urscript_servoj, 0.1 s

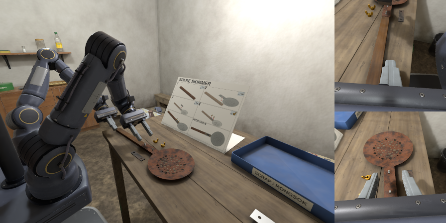R joints -9 36 18 112 -64 98 -23, 381 -255 72, -6 -81 -58, -100 8 0, 48. L joints 14 34 27 121 42 31 60, 371 -19 39, -3 -82 -57, -100 4 0, 0. Torso joints 388. Base. Camera 10 -726 400, 69 63 -35, 66 -75 -3
servoj([-0.1559, 0.6269, 0.3099, 1.9632, -1.1231, 1.7155, -0.4039]) # right
rq_move(145) # right
servoj([0.2418, 0.5923, 0.4670, 2.1153, 0.7309, 0.5456, 1.0396]) # left
rq_move(255) # left
set_torso([0.388])
set_base([0.000, 0.000, 0.0000])

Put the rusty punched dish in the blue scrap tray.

servoj([-0.1597, 0.6349, 0.3056, 1.9545, -1.1350, 1.7191, -0.4097]) # right
set_base([0.000, 0.000, 0.0005])
